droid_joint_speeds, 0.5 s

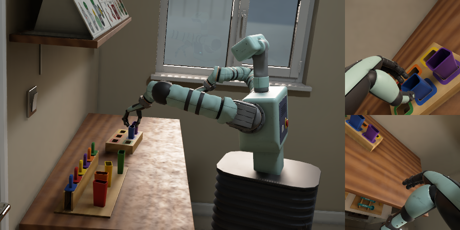R joints 71 89 -41 144 102 -100 106, 407 -231 165, 0 0 -100, 100 0 0, 81, tips 13 -10 103, 18 89 104, 3 90 105. L joints 105 41 -89 88 90 -90 118, 612 62 105, 1 0 -100, -97 -25 -1, 26, tips 12 -20 104, 20 -59 105, 5 -59 105. Torso joints 209. Base. Camera -235 1847 691, 33 -91 -26, -93 -36 8

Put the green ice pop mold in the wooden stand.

[-0.01, 0.00, 0.00, 0.00, -0.01, 0.01, -0.01, 0.00, 0.000, 0.000, 0.000, 0.000, 0.000, 0.000, 0.000, 0.000, 0.000, 0.04, 0.61, -0.01, 0.53, 0.08, -0.01, -0.04, 0.58, 0.001, 0.004, 0.000, 0.000, -0.003, 0.000, 0.000, -0.002, 0.000, 0.001, 0.000, 0.000, 0.000]
